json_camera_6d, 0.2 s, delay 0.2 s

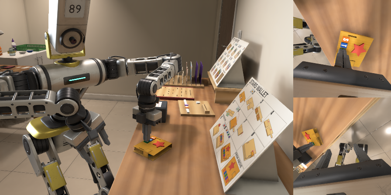R -155 169 764, 26 76 60, -59 62 -52, 70. L 0 159 961, -1 95 32, 76 22 -61, 0. Base. Camera 505, 1 -95 -32
{"right": {"position": [-0.155, 0.169, 0.764], "rotation": [0.764, 0.218, -0.608, -0.590, 0.616, -0.521], "gripper": 0.070}, "left": {"position": [0.000, 0.159, 0.961], "rotation": [0.648, -0.242, 0.722, 0.762, 0.216, -0.611], "gripper": 0.000}, "base": [0.000, 0.000, 0.000]}

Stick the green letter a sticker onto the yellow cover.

{"right": {"position": [-0.155, 0.169, 0.764], "rotation": [0.764, 0.218, -0.608, -0.590, 0.616, -0.521], "gripper": 0.070}, "left": {"position": [0.000, 0.163, 0.962], "rotation": [0.648, -0.242, 0.722, 0.762, 0.215, -0.611], "gripper": 0.000}, "base": [0.000, 0.000, 0.000]}
